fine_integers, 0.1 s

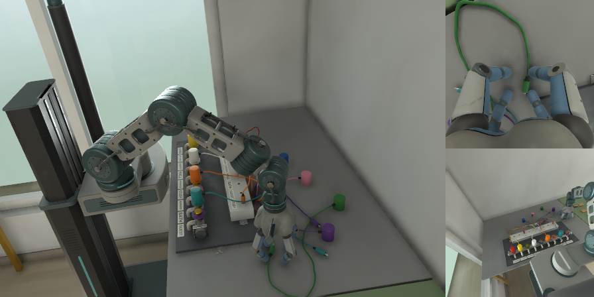R 466 -358 9, 0 0 -100, -39 92 0, 54, tips 0 -36 157, 37 0 157, 0 37 158, -37 0 158. Base. Camera 291 -1046 782, 7 85 -52, 98 -14 -10
46578,-35827,911,6194,-30790,49,5417,0,-3624,15747,3703,0,15743,0,3693,15772,-3651,0,15775,0,0,0

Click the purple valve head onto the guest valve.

46585,-35787,1550,6126,-30803,49,5414,0,-3551,15695,3627,0,15744,0,3758,15746,-3686,0,15743,0,0,-1
